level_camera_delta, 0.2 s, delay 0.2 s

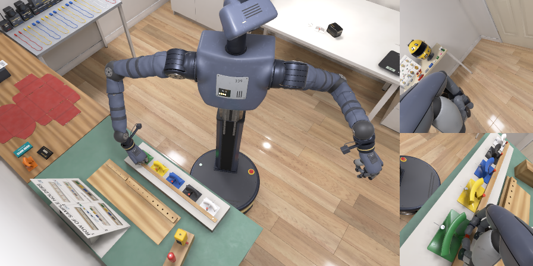R -369 1375 739, -17 97 19, 75 25 -61, 0, tips 17 36 106, 19 56 108, 7 43 68, -10 41 61, -21 41 55. L 623 1101 496, 0 100 0, -53 0 85, 0, tips 21 -44 80, 18 -47 124, 6 -44 74, -10 -40 66, -22 -38 60. Base. Camera 1444, -3 84 55, 100 3 0

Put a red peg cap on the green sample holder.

R498502501t501501500i501498499m500500500r500500501l500500500 Lt501500500i499498501m500500500r500501500l500500500 B500500500
